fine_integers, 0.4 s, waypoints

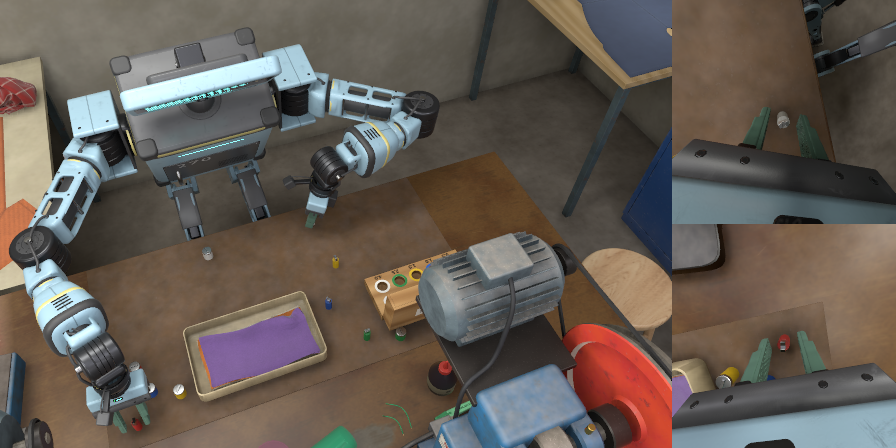R 725 -334 32, 26 0 -97, -1 -100 0, 37. L 343 196 30, -13 -22 -97, -87 50 0, 38. Base. Camera 1292 -89 1239, -58 22 -78, 37 93 -1
72461,-33376,3181,-31121,86,-4108,3746,34301,19621,2997,14619,-25193,1881,3800,0,0,0

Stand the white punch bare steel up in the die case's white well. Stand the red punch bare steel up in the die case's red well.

72456,-33352,2939,-31123,22,-4143,3746,34344,19622,2816,14626,-25195,1885,3800,0,-15,0
